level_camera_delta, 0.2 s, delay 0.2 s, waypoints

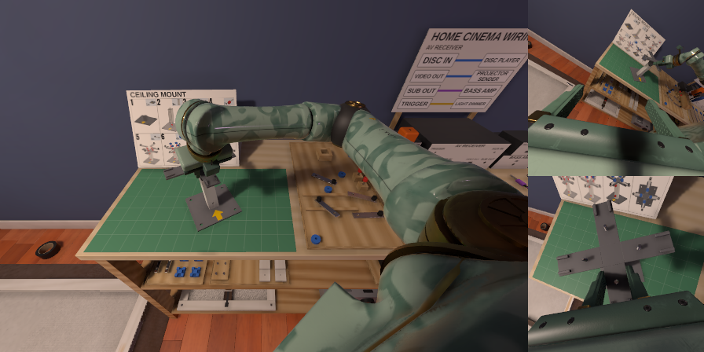R -155 342 395, -26 86 44, 86 0 51, 35. L -420 213 -151, 1 49 87, 93 -32 17, 110. Base. Head -40 43. Camera 530, 0 68 74, 100 0 0

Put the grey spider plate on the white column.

R500510500501501500490 L500500500500500500500 B500500500
